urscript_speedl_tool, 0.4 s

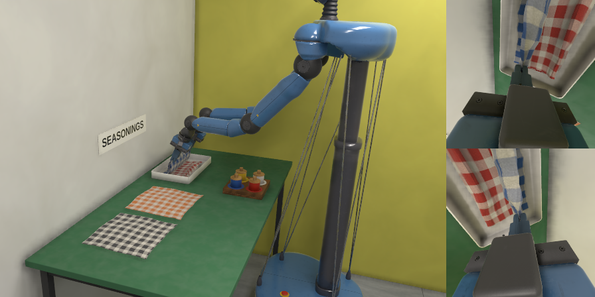R -162 717 2155, -41 90 13, -86 -43 27, 3. L -223 716 1965, -41 90 13, 86 43 -28, 3. Base. Camera 1614, 1 31 95, 100 -4 0

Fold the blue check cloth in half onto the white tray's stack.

speedl(in_tool([-0.001, -0.075, 0.026, 0.03, 0.00, 0.00]), a=5) # right
rq_move(240) # right
speedl(in_tool([0.000, 0.076, 0.027, -0.02, 0.01, 0.00]), a=5) # left
rq_move(240) # left
set_base([0.000, 0.000, 0.000])
